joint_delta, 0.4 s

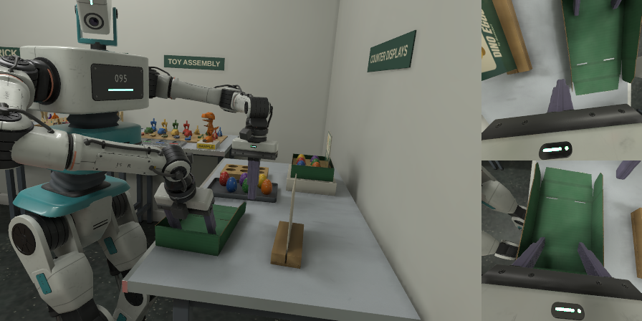R joints 71 40 -91 96 98 -56 -51, 436 -58 798, -8 51 -86, 99 16 0, 86. L joints 81 28 -85 83 82 -90 -26, 518 132 863, 0 0 -100, -99 -15 0, 0. Torso joints 342. Base. Camera 847 -767 1200, -37 90 -24, 92 39 5

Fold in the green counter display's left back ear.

R494499490499483506506500 L468501490486478528500500 T499
